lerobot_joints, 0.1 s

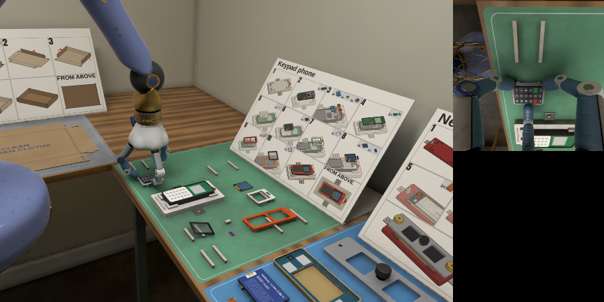R joints -29 38 -15 114 19 30 28, 460 123 829, 0 0 -100, 89 -46 0, 49, tips 0 -33 135, 28 16 135, -28 16 135. Torso joints 540. Camera 205 -632 1293, 48 76 -44, 86 -50 7
{"j1.pos": -28.9, "j2.pos": 38.0, "j3.pos": -14.6, "j4.pos": 114.4, "j5.pos": 18.8, "j6.pos": 29.8, "j7.pos": 28.2, "grip.pos": 34, "thumb_x.pos": 0.0, "thumb_y.pos": -33.0, "thumb_z.pos": 135.1, "index_x.pos": 28.3, "index_y.pos": 15.7, "index_z.pos": 134.6, "middle_x.pos": -28.0, "middle_y.pos": 15.9, "middle_z.pos": 134.6, "t1.pos": 540.5}

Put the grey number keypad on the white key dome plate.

{"j1.pos": -29.2, "j2.pos": 37.2, "j3.pos": -14.9, "j4.pos": 114.6, "j5.pos": 18.5, "j6.pos": 30.4, "j7.pos": 28.5, "grip.pos": 24, "thumb_x.pos": 0.0, "thumb_y.pos": -30.2, "thumb_z.pos": 134.3, "index_x.pos": 23.6, "index_y.pos": 13.3, "index_z.pos": 132.5, "middle_x.pos": -23.4, "middle_y.pos": 13.5, "middle_z.pos": 132.6, "t1.pos": 540.5}
